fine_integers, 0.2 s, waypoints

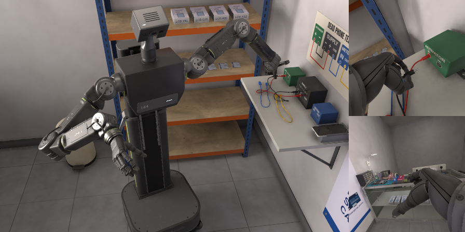R 517 -205 296, 60 61 -52, 80 -52 30, 81, tips 13 -10 103, 18 89 104, 3 90 105, -11 90 102, -24 88 86. L -45 790 55, 10 31 -94, 95 -30 0, 1, tips 14 -28 90, 17 -46 91, 6 -37 53, -8 -35 47, -18 -35 43. Base. Camera 1234 -362 1026, -74 29 -60, 39 92 -4
51710,-20493,29577,-21548,-14059,-14053,8060,1253,-1035,10329,1775,8898,10427,330,8962,10528,-1055,8990,10218,-2365,8785,8576,-4466,79003,5504,-23522,-17269,-4035,69,1444,-2846,9002,1668,-4605,9148,572,-3745,5285,-821,-3518,4742,-1835,-3510,4263,0,0,0

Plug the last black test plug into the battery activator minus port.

51745,-20493,29564,-21539,-14053,-14067,8060,1252,-1034,10330,1776,8898,10428,330,8961,10529,-1056,8989,10218,-2365,8784,8576,-4388,79186,5104,-23618,-17149,-4031,0,1606,-3745,8592,1755,-3683,8593,574,-3747,5277,-828,-3456,4740,-1784,-3439,4313,15,-35,-3
